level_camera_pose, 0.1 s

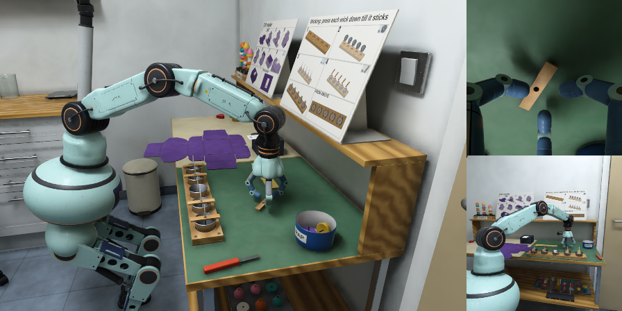R 98 482 824, 0 100 0, 85 0 -53, 39, tips 0 -27 132, 24 14 132, -23 14 133. Base. Camera 503, 0 38 93, 100 1 0
R524621456500600500585500447039t500500500i500500500m500500500 B500500500

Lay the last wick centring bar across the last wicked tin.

Rt500501500i500499500m500499500
